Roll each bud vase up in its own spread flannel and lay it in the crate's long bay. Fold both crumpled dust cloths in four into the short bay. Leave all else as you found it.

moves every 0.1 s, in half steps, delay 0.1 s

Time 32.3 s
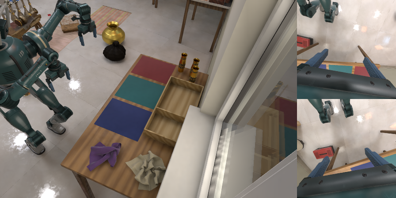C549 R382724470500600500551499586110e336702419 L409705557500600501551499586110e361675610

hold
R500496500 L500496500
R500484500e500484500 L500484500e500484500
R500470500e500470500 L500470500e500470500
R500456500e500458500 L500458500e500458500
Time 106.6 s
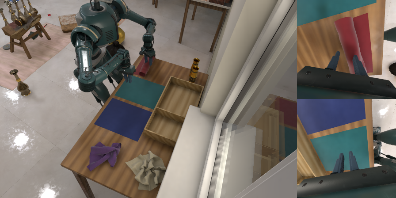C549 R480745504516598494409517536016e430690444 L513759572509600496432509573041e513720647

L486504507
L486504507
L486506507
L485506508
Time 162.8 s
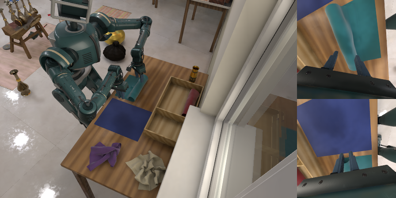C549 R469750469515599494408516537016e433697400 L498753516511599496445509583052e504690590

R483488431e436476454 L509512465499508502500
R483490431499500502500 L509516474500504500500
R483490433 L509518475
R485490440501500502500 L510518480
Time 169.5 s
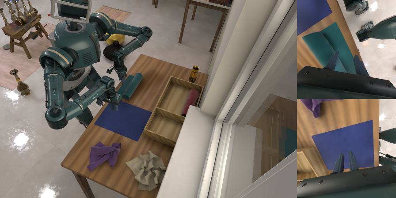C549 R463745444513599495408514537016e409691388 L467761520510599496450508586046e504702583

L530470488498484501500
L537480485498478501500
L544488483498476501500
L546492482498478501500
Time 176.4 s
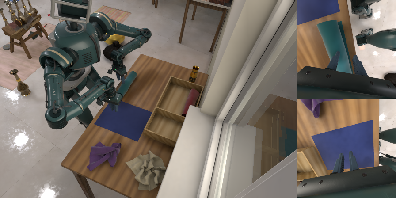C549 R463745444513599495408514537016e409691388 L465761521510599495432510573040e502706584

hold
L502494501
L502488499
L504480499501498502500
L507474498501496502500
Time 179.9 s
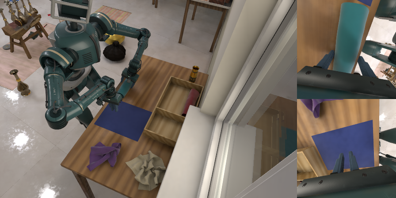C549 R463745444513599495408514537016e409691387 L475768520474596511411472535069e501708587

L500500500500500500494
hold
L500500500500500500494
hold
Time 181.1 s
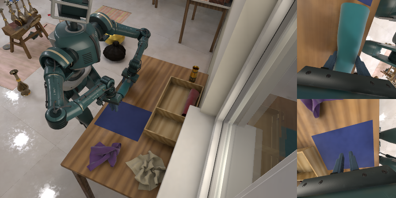C549 R463745444513599495408514537016e409691388 L475768520474596511411472535053e501708587

L507494498496500493500
L514484493492500485500
L522476489489500478500e492514508
L537464485488500474500e488522507
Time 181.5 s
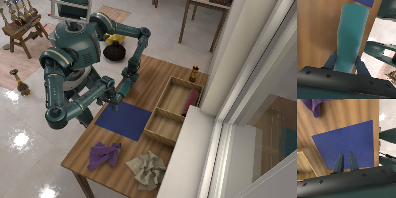C549 R463745444513599495408514537016e409691388 L478765519484599506409483537053e500709589

L548458482489500472500e495510503
L562448477489500470500e505490495
L569446475489500470500e512476495
L571450474488500474500e512470495
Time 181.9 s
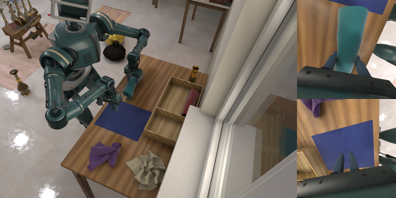C549 R463745444513599495408514537016e409691388 L490755515506600498408506538053e501708588

L575458475490500477500e510474494
L580464472491498479500e508478492
L580470472493500481500e508480492
L580472472494500484494e508484486
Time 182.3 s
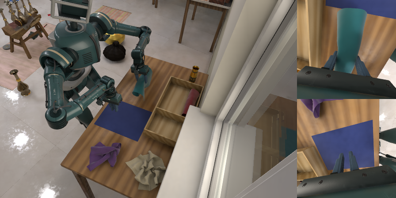C549 R463745444513599495408514537016e409691388 L505748510520598492409521536052e502704587

L580472474494500484500e508484488
L580472472494500484500e508484486
L580474472494500484500e507488481
L582480473493500486500e507488483
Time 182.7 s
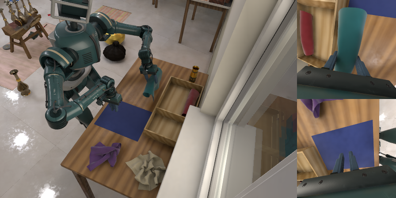C549 R463745444513599495408514537016e409691388 L524742503532594488413535535052e504700583

L580486472494500490500
L578500473498500493500
L578510472499500496500
L574522472499500498500
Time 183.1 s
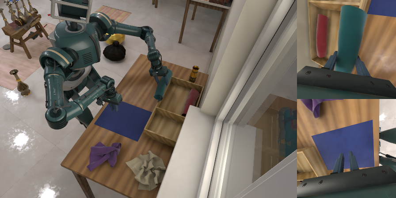C549 R463745444513599495408514537016e409691388 L540741498537592486415540534052e505699579

L569530475
L560544479e500510463
L551556479e498512462
L545560481
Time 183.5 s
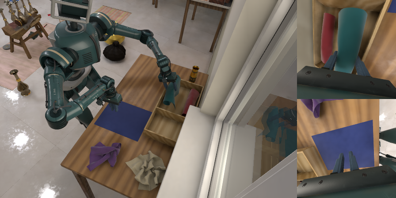C549 R463745444513599495408514537016e409691388 L554749493537592485415540534052e506701571

L540558482
L535548485
L533538486
L531526486
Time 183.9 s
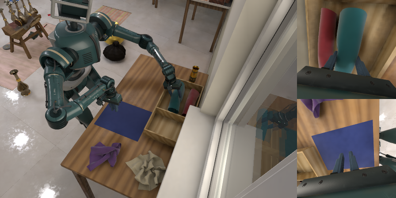C549 R463745444513599495408514537016e409691388 L564761489538591485415540534052e504705560

L529518485
L526510488
L523504490
L517502492
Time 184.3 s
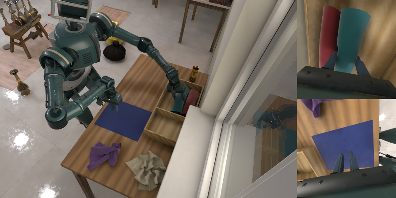C549 R463745444513599495408514537016e409691388 L570764487537591485415540534052e503705552

L512500495
hold
hold
hold
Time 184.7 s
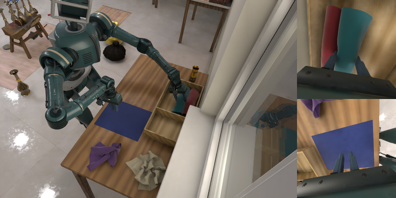C549 R463745444513599495408514537016e409691388 L572764486538591485415541534051e502705550

hold
L500502500
L500504500
L500506500
L498506499
L498508499
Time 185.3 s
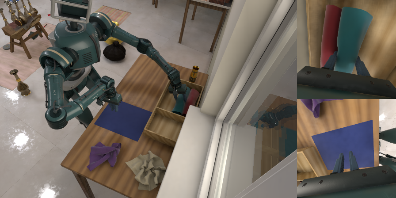C549 R463745444513599495408514537016e409691388 L572765486538591485415541534051e502705550

L500498500
hold
hold
hold
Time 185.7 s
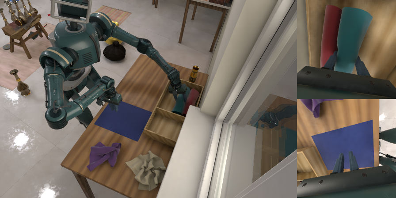C549 R463745444513599495408514537016e409691387 L572765486538591485415541534051e502705550

hold
hold
L500500500500500500514
L500500500500500500509
hold
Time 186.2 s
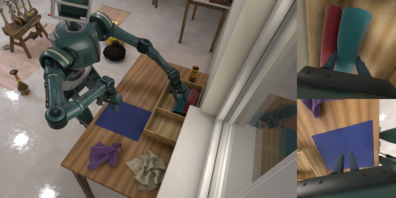C549 R463745444513599495408514537016e409691388 L572765486538591485415541534061e502705550

hold
hold
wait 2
L498496501
L495490503
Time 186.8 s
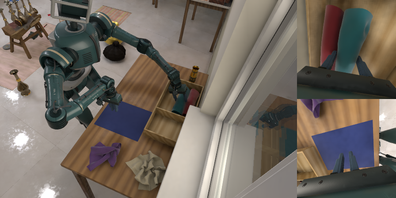C549 R463745444513599495408514537016e409691388 L572764486538591485415541534060e502705550

L493480504
L490472506
L488464507501502498500
L485462510503504497500
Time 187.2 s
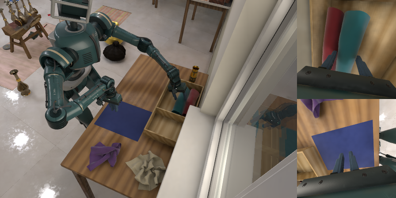C549 R463745444513599495408514537016e409691388 L570760487538591485415541534060e504704555

L485462519505508495500
L489464524508512494500
L495476517506508493500
hold
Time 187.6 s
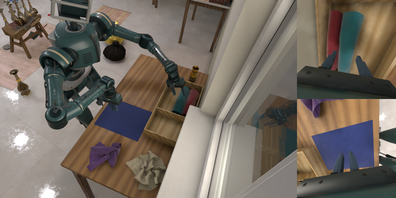C549 R463745444513599495408514537016e409691388 L567752491541590486419543541060e505702562

hold
hold
L497480518506512493514
L494464536512522485500
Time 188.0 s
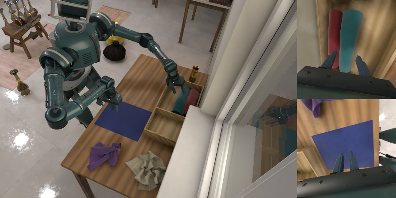C549 R463745444513599495408514537016e409691388 L567751491542590486420543542060e505701564

L496460545515526481500e505478559
L499468543515526481500e504476555
L503474542515526481500
L507484543517526484500
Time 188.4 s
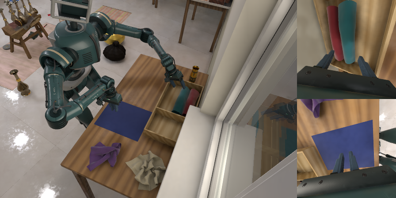C549 R463745444513599495408514537016e409691387 L566743500552585487437548561074e506697576

L509490542515526483500
L512494541515526481500
L512496541515526481500
L514494541515526481500
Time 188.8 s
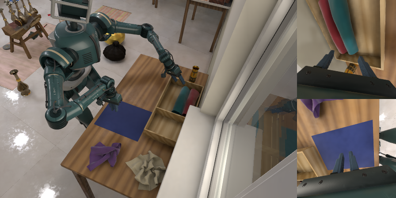C549 R463745444513599495408514537016e409691388 L568741509560579486457547577074e505696586

L511496542515526481500
L511496542515526481500
L512496541515524481500
L512494541515524481500
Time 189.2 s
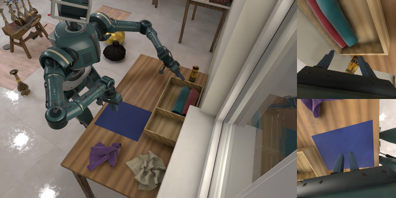C549 R463745444513599495408514537016e409691388 L570740517566573483477542588074e502695594

L512494541515526481500e482488545
L512494541515526481500e483486541
L510494538515526483500
L510496540515526481500
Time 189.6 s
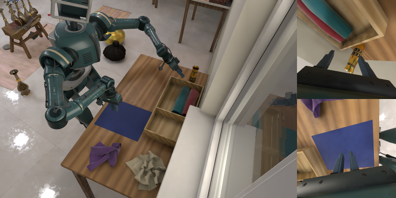C549 R463745444513599495408514537016e409691388 L573739527573565477502532595074e498692605

L512496541515526481500
L512498541515526481500
L515500537515524481500
L518508534515524483500
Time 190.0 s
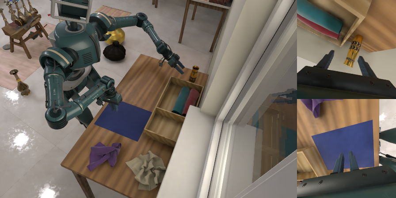C549 R463745444513599495408514537016e409691387 L575738536576557470524519595074e493691613

L522518527512522485500
L526526519512520485500
L530530512511518489500
L526530509509516490500
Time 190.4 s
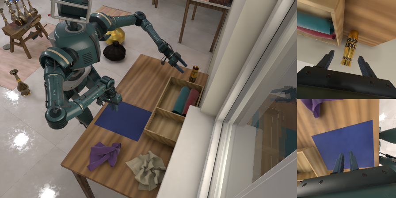C549 R463745444513599495408514537016e409691387 L580742541577552463540505591074e492693614

L519522505506510491500
L512514503504506495500
hold
hold
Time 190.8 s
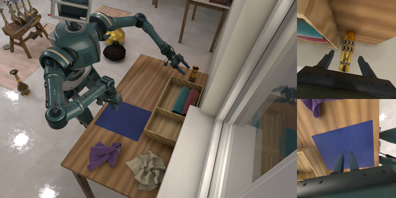C549 R463745444513599495408514537016e409691388 L584746542577550459547499588074e492694613

L500500500
L500500500500500500500
L500500500500500500494
L505504497
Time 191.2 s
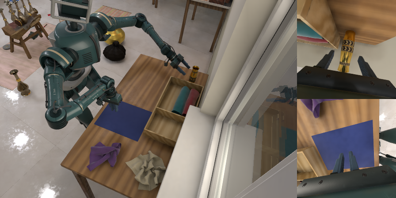C549 R463745444513599495408514537016e409691388 L584746542577550459547499588069e492694613

L509506496
L517512490
L524518488
L531522484
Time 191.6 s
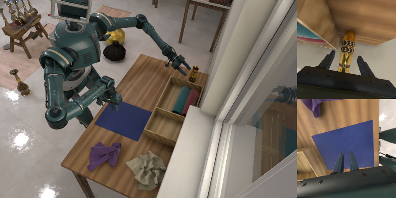C549 R463745444513599495408514537016e409691388 L587748541577550459547499588068e493695611

L533522484
L536524483
L536524483
L533522484
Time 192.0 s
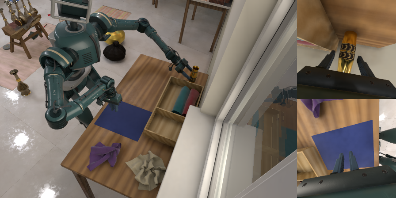C549 R463745444513599495408514537016e409691388 L595754537577550459547500588068e499698601

L528518487
L519512491
L512508493
L507504498
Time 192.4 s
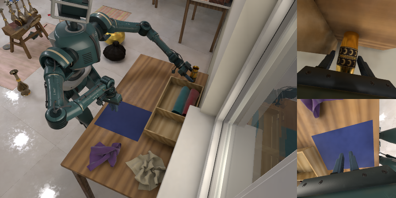C549 R463745444513599495408514537016e409691388 L600757535577550459547500588068e501699594

hold
hold
hold
L500500500500500500494
hold
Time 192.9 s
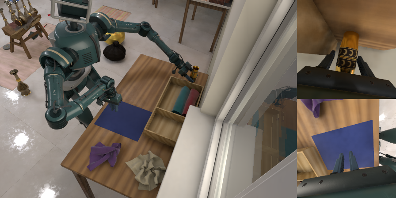C549 R463745444513599495408514537016e409691388 L600757534577550459547499588065e501699594

L500500500500500500494
L500500500500500500494
L500500500500500500494
L500500500500500500494
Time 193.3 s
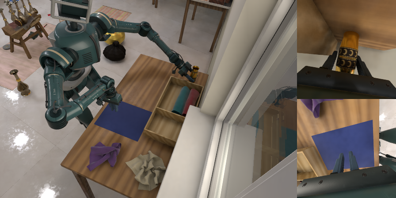C549 R463745444513599495408514537016e409691388 L600757534577550459547499588053e501699594

L500500500500500500494
L500500500500500500494
hold
hold
L500500500500500500494
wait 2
L498494501
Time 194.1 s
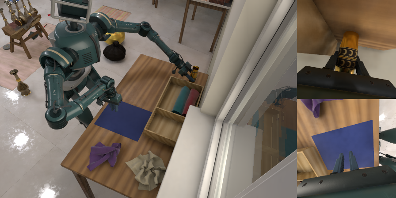C549 R463745444513599495408514537016e409691388 L600757534577550459547500588048e501699594

L495486505
L489472509499500502500e499472520
L482460512499498504500e497460528
L470450519496494505500e485460546
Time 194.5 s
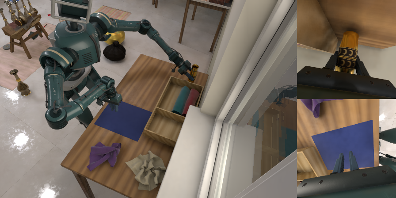C549 R463745444513599495408514537016e409691388 L598752536576551460546501589048e501695598

L458444526496494507500
L450444530497492512500
L445450528496488515500
L440460523493486519500
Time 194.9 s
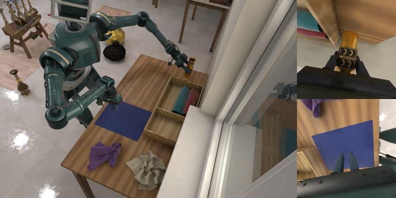C549 R463745444513599495408514537016e409691388 L589742541575555463541506591048e497688607

L438470516492484521500
L439482504492482523500
L441492496491480526500
L442498491490478528500
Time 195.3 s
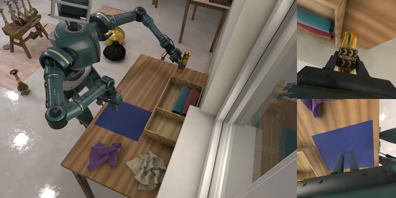C549 R463745444513599495408514537016e409691388 L576737543570564468528517595048e492683616

L442502491491478526500
L442504491491478526500e499490502
Re500498500 L442502491490478528500e500488500
L441502488490478528500e501490498
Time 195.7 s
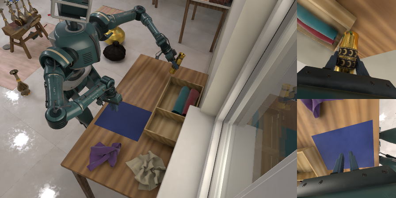C549 R463745444513599495408514537016e409690388 L562737541559577474505529596048e491681617

L441504488490478528500
L441500488491478526500
L439500490490478528500
L439502490490478528500
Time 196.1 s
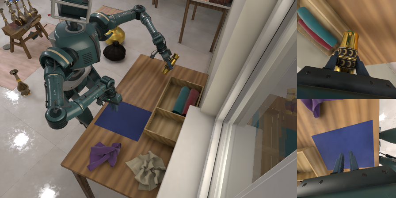C549 R463745444513599495408514537016e409691388 L549738539546586477482535592048e491680617

L441502488490478528500
L442504484490480528500
L443508482491480526500
L444514477491478526500
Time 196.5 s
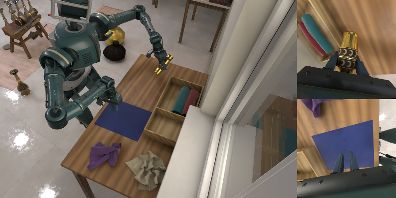C549 R463745444513599495408514537016e409691388 L536739535531592476461535585048e491681617

L446518471490478528500e510500486
L449520465490480528500e515502483
L450522464488480528500e515508481
L448524463488478528500e513508481
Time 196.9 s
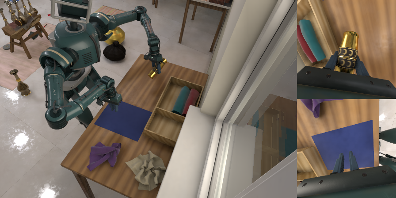C549 R463745444514599495408514537016e409690387 L525744528516595473441531574048e494681613

L448526463490478528500
L448522461490478528500
L449522459490478528500
L450522462491478526500
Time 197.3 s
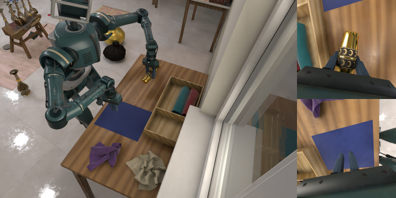C549 R463745444513599495408514537016e409690388 L514749520501594467424522561048e496684609

L450522462489480526500
L450522464489480526500
L450520464490480528500
L456518465491480526500e506518485
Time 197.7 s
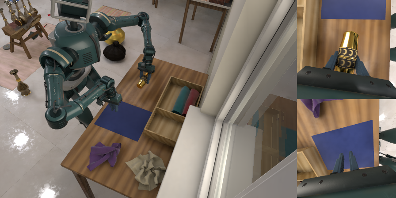C549 R463745444513599495408514537016e409690388 L504754512488591459412509547048e498689605

L463516469492482523500e506512487
L471512478494488515500
L481506487495492509500
L491502494
